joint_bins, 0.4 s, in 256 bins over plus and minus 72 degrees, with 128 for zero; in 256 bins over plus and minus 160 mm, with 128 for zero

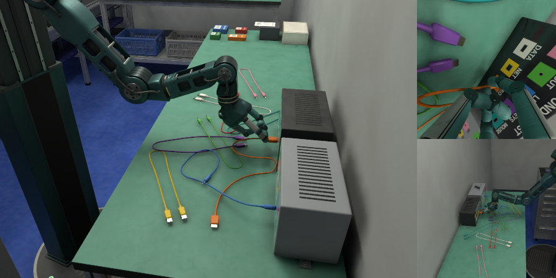R joints -19 32 78 -1 -104 3, 634 179 899, 69 19 -70, 67 18 72, 20, tips 0 29 105, 10 6 152, -12 7 153. Torso joints 691. Base. Camera 868 -692 1488, -36 75 -56, 91 42 -1

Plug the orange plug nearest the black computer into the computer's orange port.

128 128 128 128 128 128 31 128 128 128 128 128 128 132 126 127 128 128 128 128
